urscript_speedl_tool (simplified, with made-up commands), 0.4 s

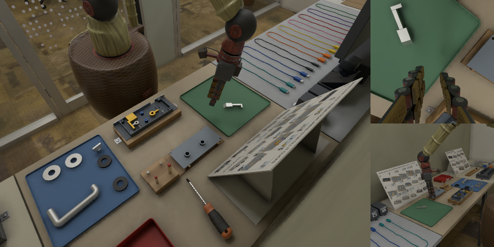R 96 569 584, -17 98 3, -23 -1 -97, 26. Base. Camera 1479, -1 77 63, 100 1 0

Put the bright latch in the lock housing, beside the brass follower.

speedl(in_tool([0.191, -0.118, 0.008, -0.10, -0.12, -0.50]), a=5)
rq_move(204)
set_base([0.000, 0.000, 0.000])
